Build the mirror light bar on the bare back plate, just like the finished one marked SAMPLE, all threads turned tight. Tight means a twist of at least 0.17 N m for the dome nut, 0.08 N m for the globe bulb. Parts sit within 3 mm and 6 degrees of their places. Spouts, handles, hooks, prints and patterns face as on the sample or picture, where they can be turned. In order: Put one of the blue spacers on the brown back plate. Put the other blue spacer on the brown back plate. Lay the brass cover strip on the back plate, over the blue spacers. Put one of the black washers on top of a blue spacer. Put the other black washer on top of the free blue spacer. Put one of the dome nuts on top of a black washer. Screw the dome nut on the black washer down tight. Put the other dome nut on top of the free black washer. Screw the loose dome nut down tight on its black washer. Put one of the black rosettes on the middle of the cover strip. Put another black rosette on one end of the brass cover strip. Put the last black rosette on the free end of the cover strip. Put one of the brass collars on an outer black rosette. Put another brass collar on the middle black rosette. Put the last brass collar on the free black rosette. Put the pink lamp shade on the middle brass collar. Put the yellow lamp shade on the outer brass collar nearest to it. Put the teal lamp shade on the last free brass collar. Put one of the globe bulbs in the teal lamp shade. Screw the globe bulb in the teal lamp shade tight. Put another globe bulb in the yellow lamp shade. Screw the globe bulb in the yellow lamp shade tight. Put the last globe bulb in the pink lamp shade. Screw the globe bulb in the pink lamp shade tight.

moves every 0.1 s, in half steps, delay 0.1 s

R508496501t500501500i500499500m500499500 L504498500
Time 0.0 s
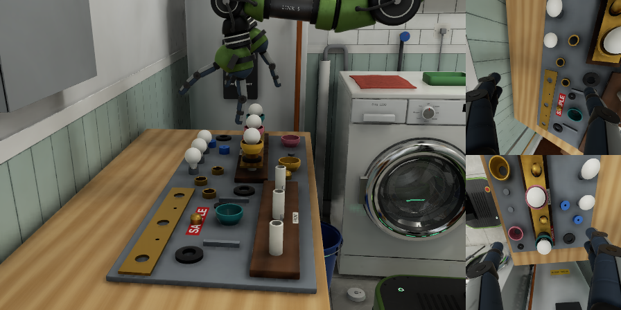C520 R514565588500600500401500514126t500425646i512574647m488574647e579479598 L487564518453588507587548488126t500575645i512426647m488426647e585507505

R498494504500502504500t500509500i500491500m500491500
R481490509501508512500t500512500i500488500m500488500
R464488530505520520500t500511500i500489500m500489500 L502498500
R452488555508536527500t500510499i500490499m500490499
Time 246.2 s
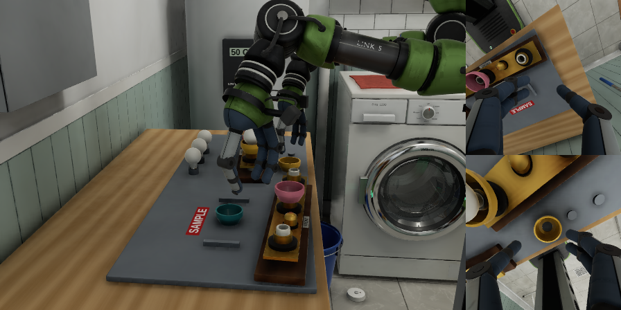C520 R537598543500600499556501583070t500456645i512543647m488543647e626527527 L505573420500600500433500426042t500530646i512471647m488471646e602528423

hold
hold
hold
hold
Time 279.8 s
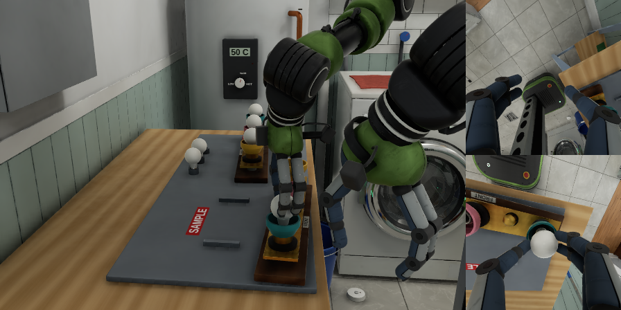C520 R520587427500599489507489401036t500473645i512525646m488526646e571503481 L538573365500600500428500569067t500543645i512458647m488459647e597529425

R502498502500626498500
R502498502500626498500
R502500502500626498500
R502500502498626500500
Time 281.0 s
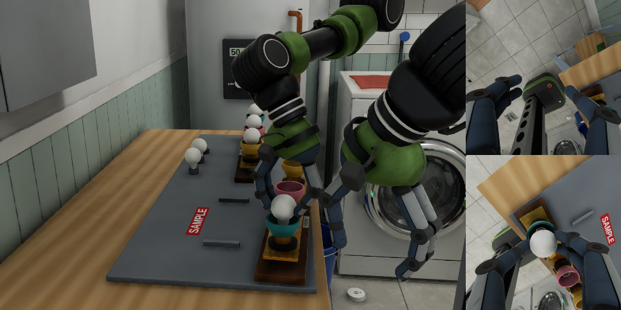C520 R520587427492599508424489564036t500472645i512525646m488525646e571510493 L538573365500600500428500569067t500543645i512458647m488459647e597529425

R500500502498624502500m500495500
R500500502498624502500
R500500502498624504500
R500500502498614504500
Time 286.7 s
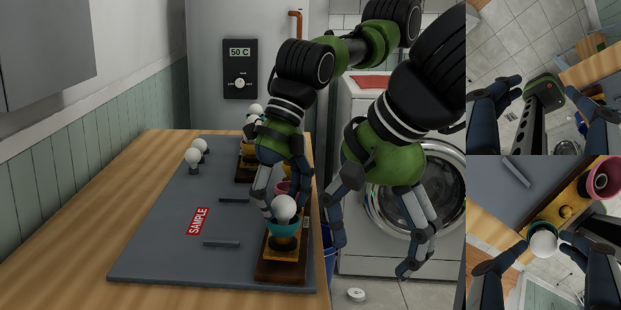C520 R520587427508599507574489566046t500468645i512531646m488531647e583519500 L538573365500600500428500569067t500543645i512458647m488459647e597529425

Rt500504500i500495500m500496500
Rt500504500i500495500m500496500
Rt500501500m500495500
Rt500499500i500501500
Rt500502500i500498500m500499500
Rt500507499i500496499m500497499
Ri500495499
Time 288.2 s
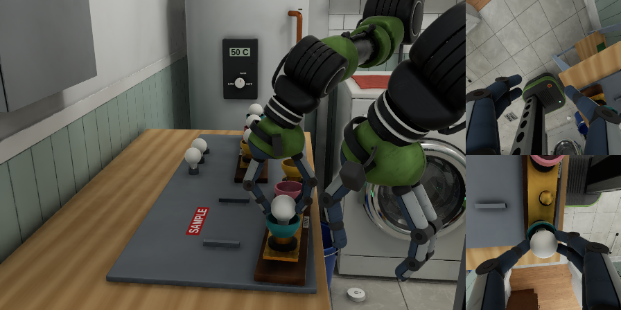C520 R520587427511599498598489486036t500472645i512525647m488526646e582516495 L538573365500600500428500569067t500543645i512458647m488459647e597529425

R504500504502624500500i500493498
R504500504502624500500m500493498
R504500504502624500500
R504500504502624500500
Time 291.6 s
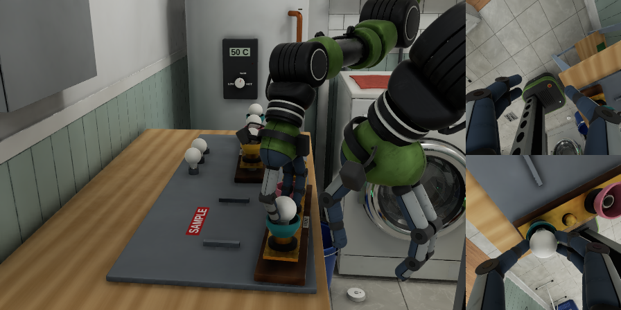C520 R520588427506599509553489584038t500471645i512526646m488526646e583519501 L538573365500600500428500569067t500543645i512458647m488459647e597529425

R504498500500444500500t500496500i500504500m500504500
R504498500500412500500t500495500i500506500m500505500
R504498500498392500500m500504500
R504498500498380500500t500499500m500503500
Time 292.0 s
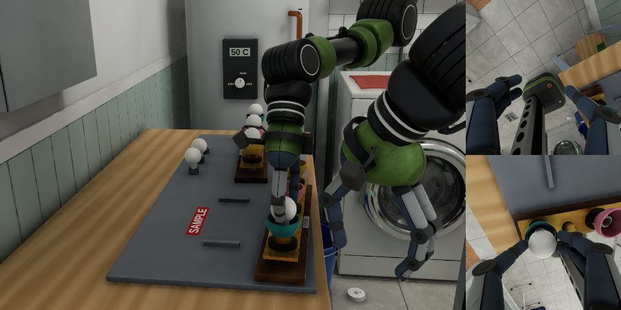C520 R520588427502599512518488598047t500466645i512530646m488530646e581518501 L538573365500600500428500569067t500543645i512458647m488459647e597529425

R504498500498376500500
R504498500498376500500
R502496500498376500500
R502496502500376498500
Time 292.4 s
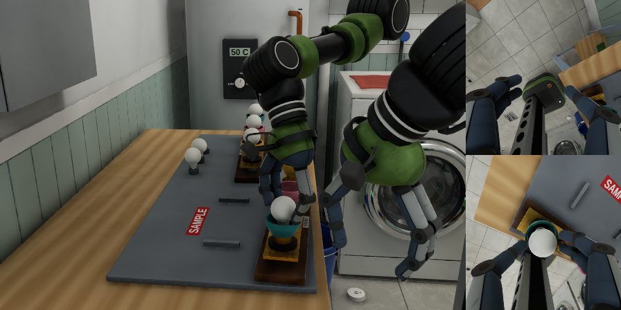C520 R520588427494599509445489583050t500466645i512532646m488532646e575514497 L538573365500600500428500569067t500543645i512458647m488459647e597529425

R504498502500376498500
R504498502500376498500
R504498504500378500500
R504496504500378500500
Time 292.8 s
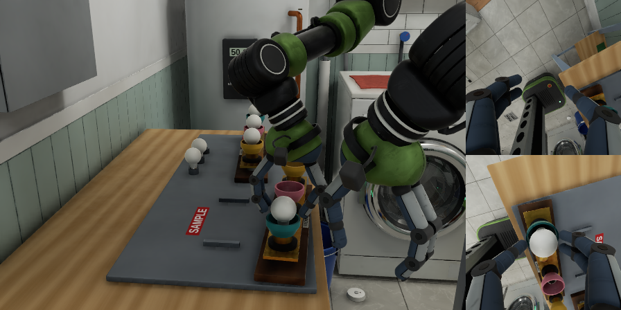C520 R520588427489599502403489520050t500466645i512532646m488532646e568506490 L538573365500600500428500569067t500543645i512458647m488459647e597529425

R504498504500376500500
R502496504500376498500
R502498504502376500500
R502496502502376500500
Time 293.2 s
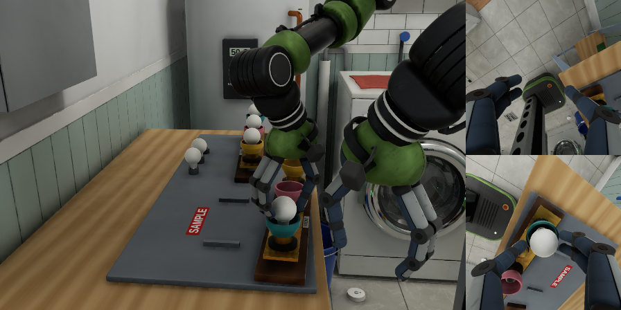C520 R520588427491599494417489446050t500466645i512532646m488532646e564499482 L538573365500600500428500569067t500543645i512458647m488459647e597529425

R502498502502376500500
R502496504500378500500
R502498504500378500500
R502498504500376500500
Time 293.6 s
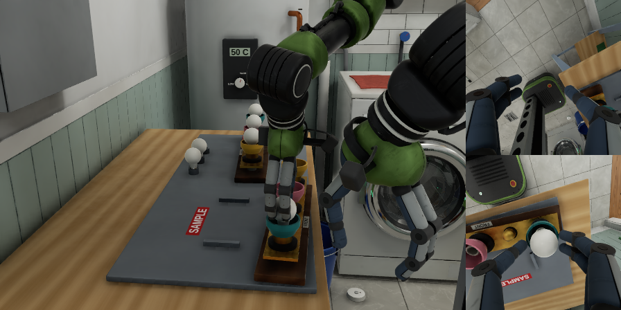C520 R520588427498599489478489403050t500466645i512532646m488532646e567498479 L538573365500600500428500569067t500543645i512458647m488459647e597529425

R500498502502376500500
R500498502502376502500
R500498500500376502500
R502500500500376502500
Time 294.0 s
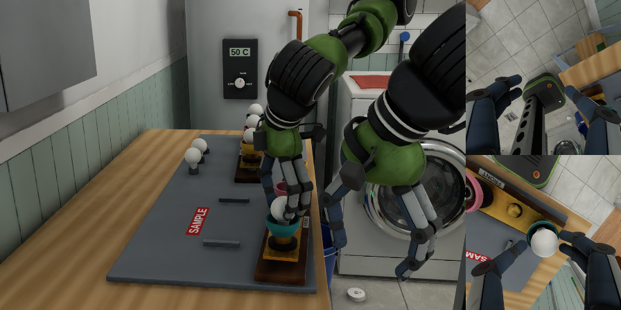C520 R520588427506599491553489416050t500466645i512532646m488532646e574506484 L538573365500600500428500569067t500543645i512458647m488459647e597529425

R502498502500376500500
R502498502500378500500
R502498500500380502500
R500498500500388502500
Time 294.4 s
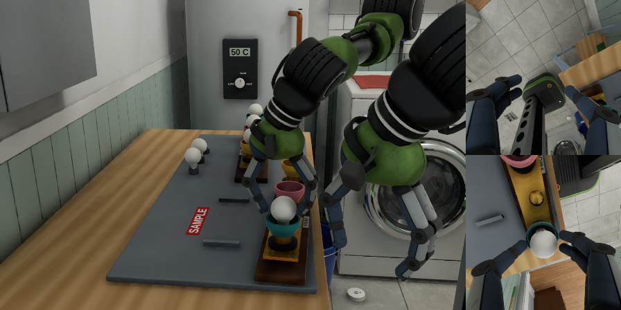C520 R520588427511599498597489477050t500466645i512532646m488532646e581514492 L538573365500600500428500569067t500543645i512458647m488459647e597529425

R500498500500402502500
R500498500498436502500
R502500502
hold
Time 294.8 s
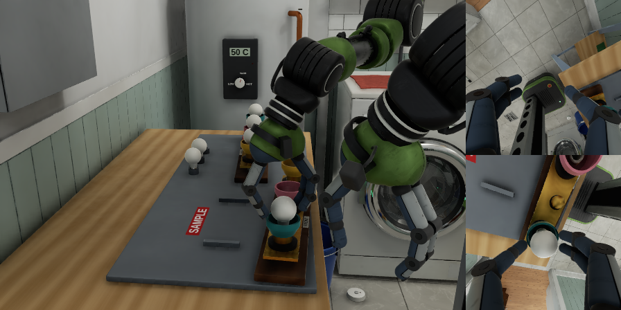C520 R519588427510599503595490530050t500466645i512532646m488532646e583517498 L538573365500600500428500569067t500543645i512458647m488459647e597529425

hold
hold
Rt500505500i500495500m500496500
hold
Rt500505500
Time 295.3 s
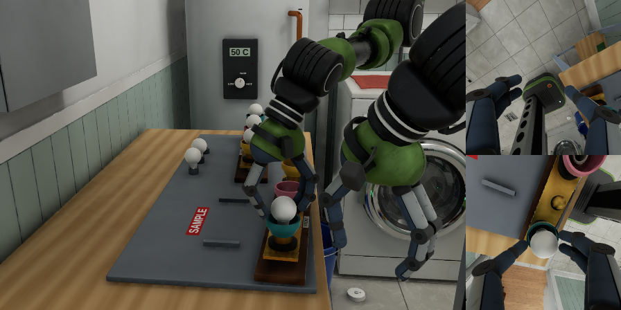C520 R519588427510599503595490531046t500468645i512531646m488531646e584518498 L538573365500600500428500569067t500543645i512458647m488459647e597529425

Rt500505500i500495500m500496500
Rt500505500i500496500m500496500
Rt500501500i500496500m500496500
Rt500502499i500499500m500499500
Rt500505498i500497499m500498499
Rt500509498i500495499m500495499
Rt500510498i500494499m500494499
R502498502500514500500
R504498502500542500500
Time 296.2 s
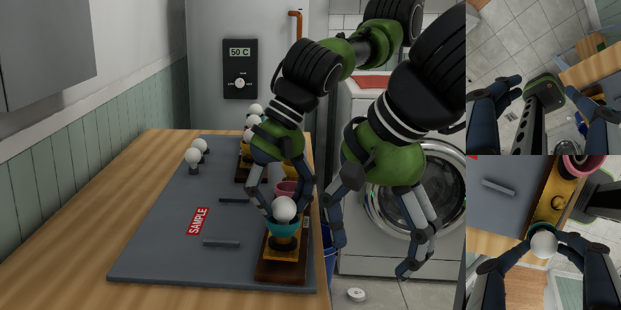C520 R519588427510599503595490531037t500473645i512526646m488527646e584518498 L538573365500600500428500569067t500543645i512458647m488459647e597529425

R504498502500574498500t500508498i500493498
R504498502500600500500
R504498502502614500500
R504498502502622502500
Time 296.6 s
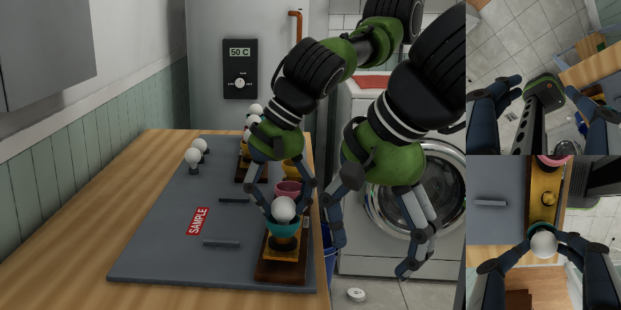C520 R520588427511599499599489493036t500473645i512525646m488527646e582516495 L538573365500600500428500569067t500543645i512458647m488459647e597529425

R504498502502624502500
R504498504502626502500
R504498502502624500500
R504498502502624500500
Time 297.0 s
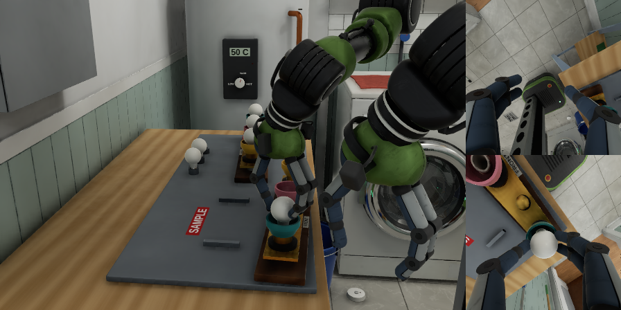C520 R520588427507599492567489426036t500473645i512525646m488527646e577509487 L538573365500600500428500569067t500543645i512458647m488459647e597529425

R504498502500624500500
R504498502500626500500
R504498502500626500500
R504498502502624498500
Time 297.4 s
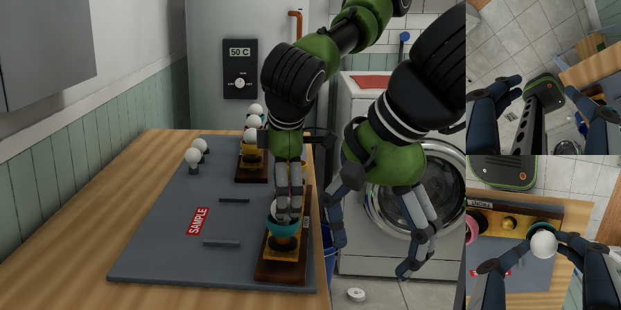C520 R520588427499599489496489401036t500473645i512525646m488527646e570501480 L538573365500600500428500569067t500543645i512458647m488459647e597529425

R504498502500624498500
R504498502500626498500
R504498502500626498500
R502498502500626498500
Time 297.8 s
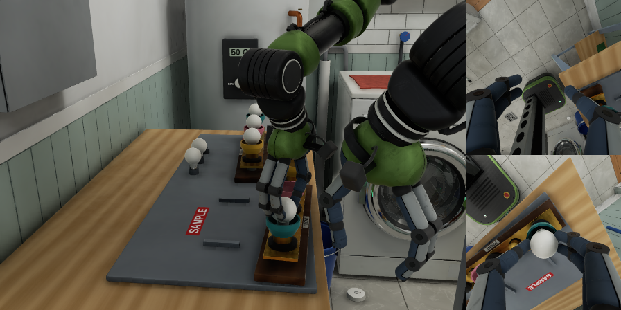C520 R521588427492599493427489432036t500473645i512525646m488527646e564496479 L538573365500600500428500569067t500543645i512458647m488459647e597529425

R502498502500624500500
R502500502498624500500
R502498502498626500500
R502498502498626500500
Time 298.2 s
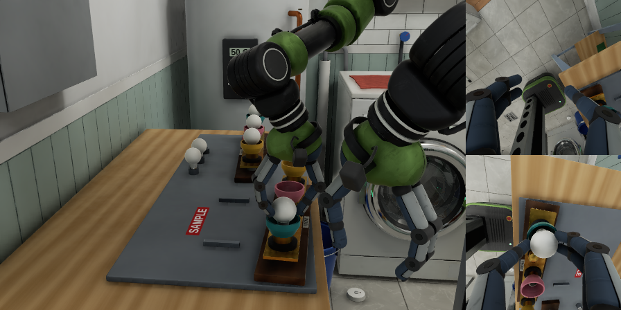C520 R520588427489599501401489502036t500473645i512525646m488527646e566503486 L538573365500600500428500569067t500543645i512458647m488459647e597529425

R502500502498626498500
R502500502498626500500
R502500502498626500500
R502500502498624500500
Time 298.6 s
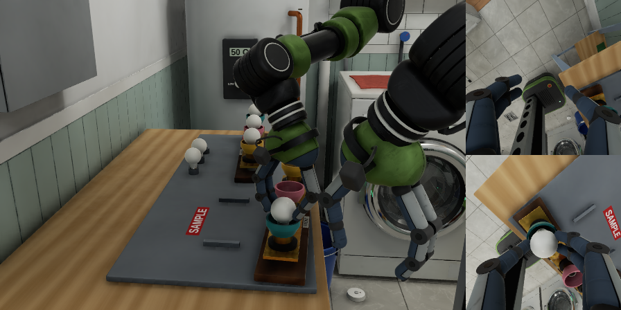C520 R520588426493599509431489572036t500473645i512525646m488526646e572511494 L538573365500600500428500569067t500543645i512458647m488459647e597529425

R502500502498624500500
R502500504498626502500
R500498504498620502500i500495499
R500498502498608502500
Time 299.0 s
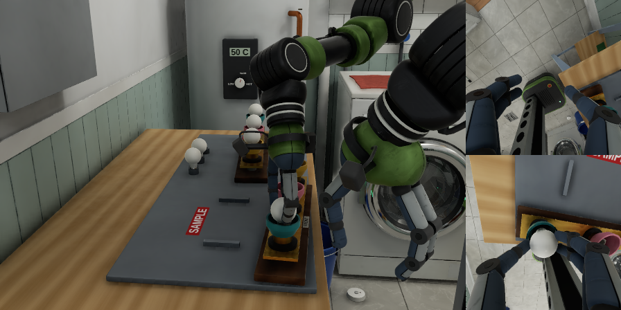C520 R520588427501599512501488599036t500472645i512525646m488525646e579516499 L538573365500600500428500569067t500543645i512458647m488459647e597529425

R500498502498582502500
R500498502498548504500
hold
hold
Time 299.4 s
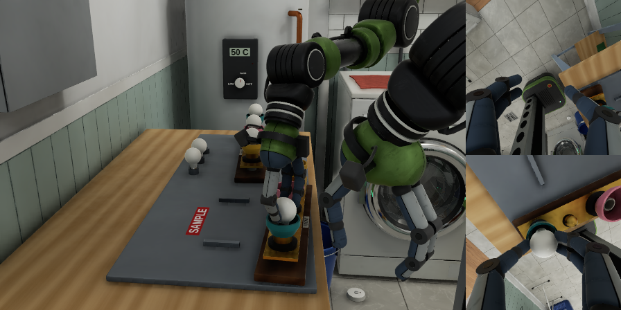C520 R520588427506599509551489585036t500472645i512525646m488526646e582518501 L538573365500600500428500569067t500543645i512458647m488459647e597529425

hold
hold
R502500502500500500500t500505499i500498500m500498500
Rt500499500i500499500m500499500
Rt500498500i500501500m500502500
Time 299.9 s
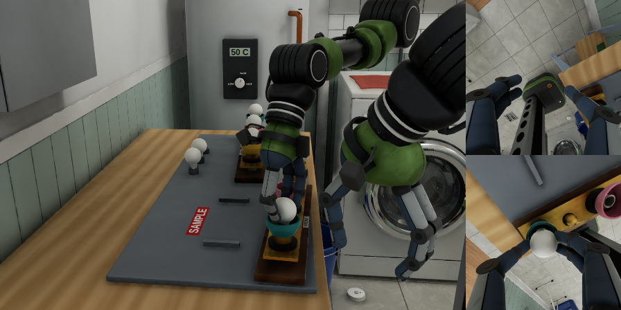C520 R520588427506599509553489584036t500472645i512525646m488526646e583518501 L538573365500600500428500569067t500543645i512458647m488459647e597529425

R502496502t500497500i500503500m500503500
R502482502t500497500i500504500m500504500
R502460502t500492500i500509500m500508500
R497434510t500494500
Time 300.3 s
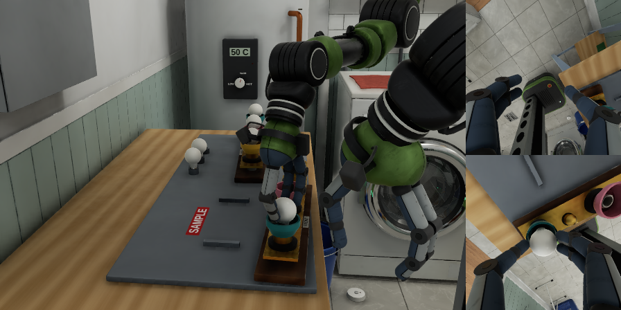C520 R520587427506599509553489584043t500469646i512528646m488529646e583518501 L538573365500600500428500569067t500543645i512458647m488459647e597529425

R492420526500498500500m500506500
R478438561498494500500
R466470594498490502500
R456498615498488502500
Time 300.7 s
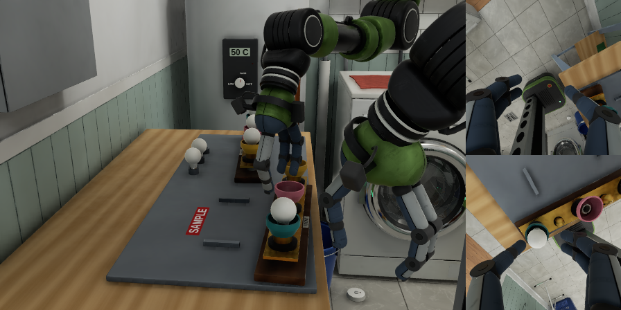C520 R517575433505600508551490585055t500463645i512535646m488535646e584520504 L538573365500600500428500569067t500543645i512458647m488459647e597529425

R452512623498488502500
R452518623498486502500
R452518623498486502500
R454518621498486502500
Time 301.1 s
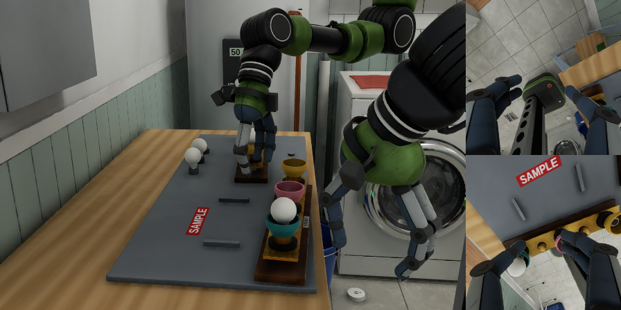C520 R508577455504600507544492589055t500463645i512535646m488536646e585523515 L538573365500600500428500569067t500543645i512458647m488459647e597529425

R454518621498488502500
R454520623498488502500
R452518623498488500500
R452518623498486500500
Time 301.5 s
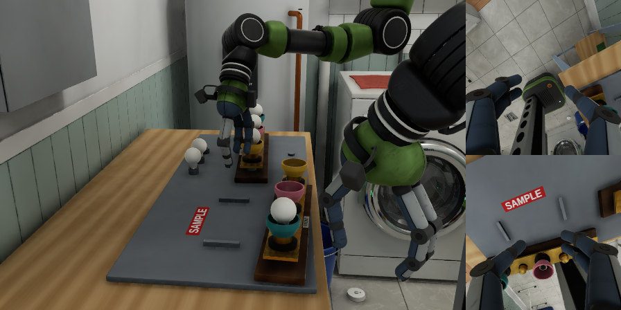C520 R499581477502600505537494593055t500463645i512535646m488536646e585524522 L538573365500600500428500569067t500543645i512458647m488459647e597529425

R452518623498486502500
R454518623498486502500
R454518623498488502500
R452518621498488502500
